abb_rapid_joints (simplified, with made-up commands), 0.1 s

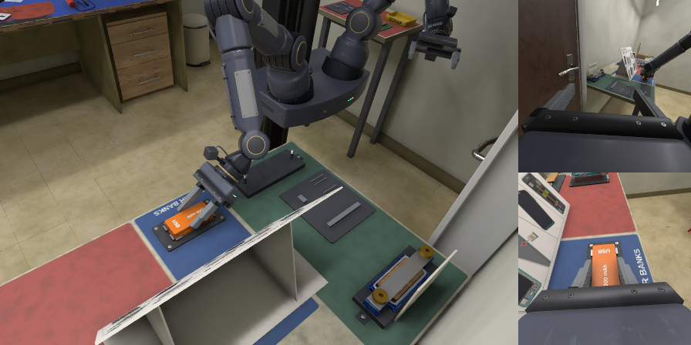R joints 70 35 24 101 57 -53 133, 306 -711 33, -1 -82 -57, -100 2 0, 46. L joints 14 11 0 135 89 64 28, 392 79 246, 44 -89 -7, -90 -44 0, 110. Torso joints 501. Camera 782 -969 690, -51 51 -69, 65 76 7
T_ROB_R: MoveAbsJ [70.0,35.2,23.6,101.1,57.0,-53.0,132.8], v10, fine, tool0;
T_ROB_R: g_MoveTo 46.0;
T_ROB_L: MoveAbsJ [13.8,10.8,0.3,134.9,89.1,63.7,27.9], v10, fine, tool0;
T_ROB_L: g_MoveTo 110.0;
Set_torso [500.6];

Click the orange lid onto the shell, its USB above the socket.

T_ROB_R: MoveAbsJ [70.2,35.0,23.7,100.9,58.0,-52.1,132.0], v10, fine, tool0;
T_ROB_R: g_MoveTo 61.0;
